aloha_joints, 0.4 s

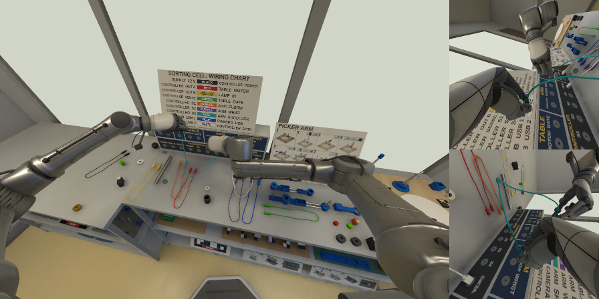R joints 55 37 -72 112 8 -57 7, 672 3 1008, 75 -17 -64, 22 97 0, 0, tips 17 39 135, 17 60 137, 7 49 68, -11 47 60. L joints 43 59 -36 105 110 -33 -75, 704 165 1089, 61 -43 -67, 13 89 -45, 0, tips 17 -40 134, 18 -60 135, 7 -49 68, -11 -47 60. Torso joints 797. Base. Camera 138 -2 1500, 72 -3 -70, -3 -100 0
[0.752, 1.028, -0.636, 1.839, 1.915, -0.578, -1.315, 0.00, 0.017, -0.040, 0.134, 0.018, -0.060, 0.135, 0.007, -0.049, 0.068, -0.011, -0.047, 0.060, 0.955, 0.640, -1.263, 1.953, 0.138, -0.988, 0.117, 0.00, 0.017, 0.039, 0.135, 0.017, 0.060, 0.137, 0.007, 0.049, 0.068, -0.011, 0.047, 0.060, 0.797, 0.000, 0.000, 0.000]

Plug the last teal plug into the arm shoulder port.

[0.646, 0.941, -0.559, 1.775, 1.975, -0.611, -1.616, 0.00, 0.021, -0.072, 0.118, 0.024, -0.029, 0.119, 0.007, -0.048, 0.068, -0.011, -0.046, 0.060, 0.822, 0.617, -1.279, 1.793, 0.073, -0.761, 0.092, 0.00, 0.020, 0.057, 0.129, 0.021, 0.039, 0.129, 0.007, 0.049, 0.067, -0.011, 0.046, 0.060, 0.797, 0.000, 0.000, 0.000]
